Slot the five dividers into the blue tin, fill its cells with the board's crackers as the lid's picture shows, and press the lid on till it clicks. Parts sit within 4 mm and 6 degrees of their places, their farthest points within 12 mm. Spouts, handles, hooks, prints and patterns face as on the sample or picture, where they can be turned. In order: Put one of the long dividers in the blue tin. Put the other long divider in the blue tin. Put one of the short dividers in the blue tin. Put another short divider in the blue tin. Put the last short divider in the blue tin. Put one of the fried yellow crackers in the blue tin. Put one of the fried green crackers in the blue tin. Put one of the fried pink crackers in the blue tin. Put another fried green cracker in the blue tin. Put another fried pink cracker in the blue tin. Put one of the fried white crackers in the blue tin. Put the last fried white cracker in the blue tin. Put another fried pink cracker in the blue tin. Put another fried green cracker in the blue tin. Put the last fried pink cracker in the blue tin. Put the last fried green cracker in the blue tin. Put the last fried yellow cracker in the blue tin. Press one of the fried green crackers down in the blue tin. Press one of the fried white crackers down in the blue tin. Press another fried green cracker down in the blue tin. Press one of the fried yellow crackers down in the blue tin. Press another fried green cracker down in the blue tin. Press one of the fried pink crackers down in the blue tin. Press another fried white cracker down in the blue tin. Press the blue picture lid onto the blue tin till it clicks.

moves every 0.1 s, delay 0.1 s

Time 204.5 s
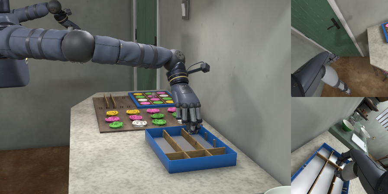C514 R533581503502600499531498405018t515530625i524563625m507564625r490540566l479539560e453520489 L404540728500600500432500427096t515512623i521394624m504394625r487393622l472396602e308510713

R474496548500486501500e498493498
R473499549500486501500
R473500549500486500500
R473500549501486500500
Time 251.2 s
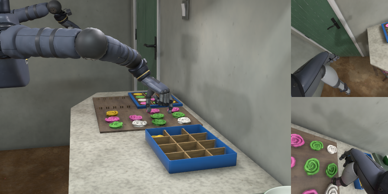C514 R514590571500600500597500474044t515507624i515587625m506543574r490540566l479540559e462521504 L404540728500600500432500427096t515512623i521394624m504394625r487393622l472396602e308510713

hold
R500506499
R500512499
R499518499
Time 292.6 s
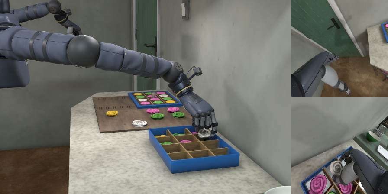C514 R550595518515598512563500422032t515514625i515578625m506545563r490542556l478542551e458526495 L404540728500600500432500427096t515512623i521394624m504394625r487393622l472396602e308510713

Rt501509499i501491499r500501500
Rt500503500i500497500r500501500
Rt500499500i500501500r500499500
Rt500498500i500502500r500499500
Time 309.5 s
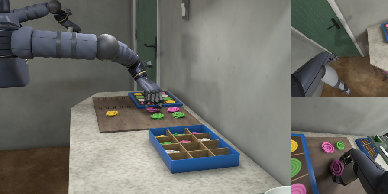C514 R509596609500600501577500437031t515514624i515577625m506544565r490541557l478541552e467526548 L404540728500600500432500427096t515512623i521394624m504394625r487393622l472396602e308510713

R509475464501499499500e504482460
R512483452502498499500e502485451
R514490446502498499500r500501499e498491445
R514495445502498499500e494493446
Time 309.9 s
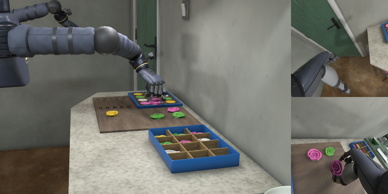C514 R514586592502600502579500439032t515514624i515577625m506545563r490542557l478542552e468520528 L404540728500600500432500427096t515512623i521394624m504394625r487393622l472396602e308510713

R514499446502498499500e491496449
R514499446502499498500e488497451
R513500446502499498500e485498453
R513500445502498498500
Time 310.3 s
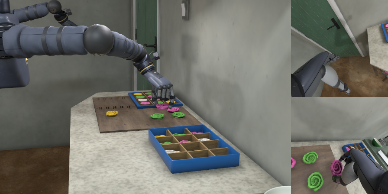C514 R520585568504600506580500440032t515514624i515577625m506545563r490542556l478542551e463518507 L404540728500600500432500427096t515512623i521394624m504394625r487393622l472396602e308510713

R514500445502498499500
R515499446502498498500
R514500446502498498500e477500463
R514500445502499498500e477499467
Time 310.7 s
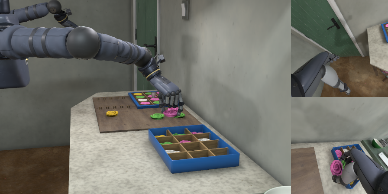C514 R526585545507599509582500443032t515514624i515577625m506545563r490542556l478542551e454519489 L404540728500600500432500427096t515512623i521394624m504394625r487393622l472396602e308511713

R514500445502499498500e478502471
R513501446502498499500e478504474
R514500446502498499500e479502478
R514501447502498498500e481502481
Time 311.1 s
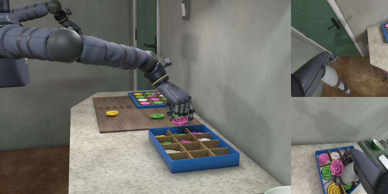C514 R532585521508599512584500445032t515514624i515577625m506545563r490542556l478542551e444520478 L404540728500600500432500427096t515512623i521394624m504394625r487393622l472396602e308510713

R512502452502499498500e485502486
R510503458502499499500
R507504470501499499500
R505505482
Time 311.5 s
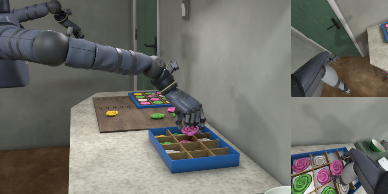C514 R537586501510598516585500447032t515514624i515577625m506545563r490542556l478542551e439521473 L404540728500600500432500427096t515512623i521394624m504394625r487393622l472396602e308510713

R502504492
hold
hold
hold
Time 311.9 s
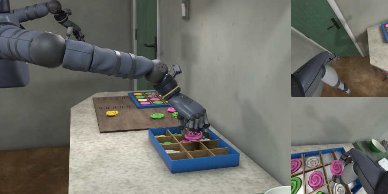C514 R538588498510598516585500447032t515514624i515577625m506545563r490542556l478542551e439521473 L404540728500600500432500427096t515512623i521394624m504394625r487393622l472396602e308510713

R500507500501500500500
R500515500
R500518500
R500515500
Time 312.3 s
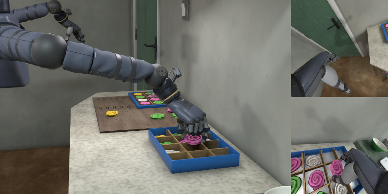C514 R538593498510598516585500447032t515514624i515577625m506545563r490542556l478542551e440523474 L404540728500600500432500427096t515512623i521394624m504394625r487393622l472396602e308510713

R500509499500501499500
Rt500509499i501491499r500501500
R499500500500500500500t500503500i500497500r500501500
Rt500499500i500501500r500499500
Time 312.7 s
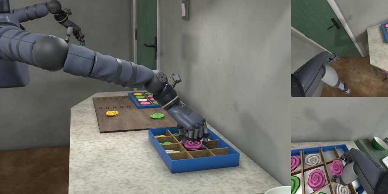C514 R538595498511598516585500447032t515514624i515578625m506545563r490543556l478542551e440524474 L404540728500600500432500427096t515512623i521394624m504394625r487393622l472396602e308510713

Rt500498500i500502500r500499500
Rt500497500i500503500
Rt500496500i500504500
Rt500496500i500505500m500499505r500500503l500499501
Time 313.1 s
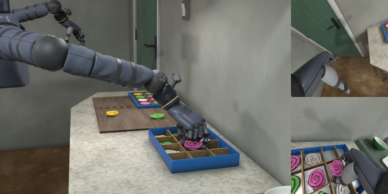C514 R538595498511598516585500447037t515511625i515581625m506545563r490542556l478542551e440524474 L404540728500600500432500427096t515512623i521394624m504394625r487393622l472396602e308510713

Rt500497500m500498507r500499504l501498505
Rm500499509r500499507l500499504
Rm500500506l500499503
Rm500501504r500499504l500500502
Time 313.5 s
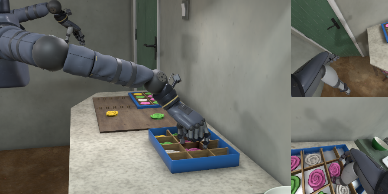C514 R538595498511598516585500447039t516510625i515584625m506543572r490541563l478540556e440524474 L404540728500600500432500427096t515512623i521394624m504394625r487393622l472396602e308510713

Rt499498500
Rr500500502l501500502
Rm500500501
Rt499497499i500502500l500500502
R500499500i499502500
R500493500
R500486502
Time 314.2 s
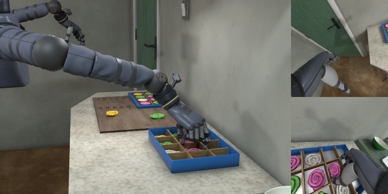C514 R538595498510598516585500447041t515508624i515585625m506544574r490540566l478540559e440523474 L404540728500600500432500427096t515512623i521394624m504394625r487393622l472396602e308510713

R497481512500501500500t499501500i500499500l501499501
R493481525499502501500t500499501i500502500
R490486538498503502500e509493508
R488491546497504502500e514493514
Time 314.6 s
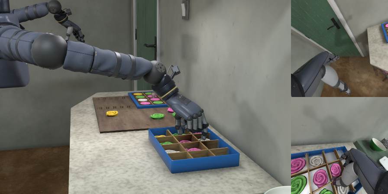C514 R536587505510598515584500445043t514507624i514586625m506544574r490540566l479539560e441521475 L404540728500600500432500427096t515512623i521394624m504394625r487393622l472396602e308510713

R487496550497504502500i501500500e518495518
R487499551498504502500e520497521
R487499551498504502500e521497524
R487499551498504502500e522498527
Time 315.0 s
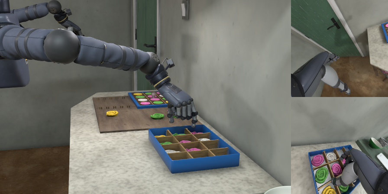C514 R530586527508599511580500440045t515506625i515587625m506544574r491540566l479539560e449519483 L404540728500600500432500427096t515512623i521394624m504394625r487393622l472396602e308510713

R486500551498504502500e523496532
R486500551497504502500
R487500550497504502500
R487500550498504503500
